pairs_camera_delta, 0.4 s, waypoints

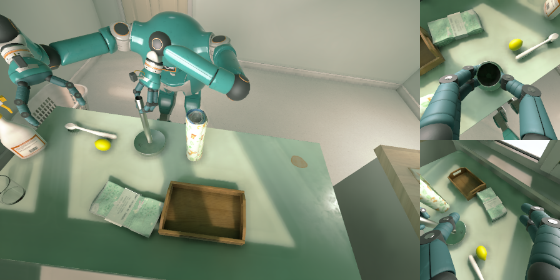R -434 -85 541, 47 86 21, -71 51 -48, 109, tips 0 -64 145, 12 62 147, -12 62 147. L -258 -124 718, -41 80 44, -74 -57 35, 16, tips 0 17 145, 12 -17 147, -12 -17 146. Camera 1511, 10 -60 -80

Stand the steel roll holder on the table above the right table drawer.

R: position x=+0 y=+0 z=+0 grip=+1 thumb thumb_x=+0 thumb_y=+0 thumb_z=+0 index index_x=+0 index_y=+1 index_z=-1 middle middle_x=+0 middle_y=+1 middle_z=-1 | L: position x=+8 y=+5 z=-12 rotation rx=-0.2 ry=-0.1 rz=+0.1 grip=-16 thumb thumb_x=+0 thumb_y=-22 thumb_z=-11 index index_x=+0 index_y=+19 index_z=-8 middle middle_x=+0 middle_y=+16 middle_z=-6
